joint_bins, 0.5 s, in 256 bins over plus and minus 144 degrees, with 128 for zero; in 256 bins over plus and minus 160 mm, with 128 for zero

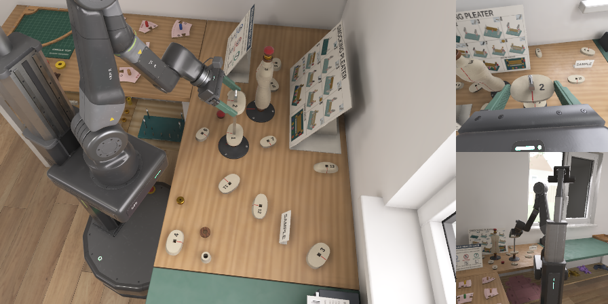R joints -65 21 132 -109 33 -35, 313 323 256, 70 27 -67, 36 -93 0, 90. Torso joints 502. Base. Camera 634 -337 1096, -25 48 -84, 88 47 1

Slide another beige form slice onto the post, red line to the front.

133 148 128 102 139 155 183 128 128 128 128
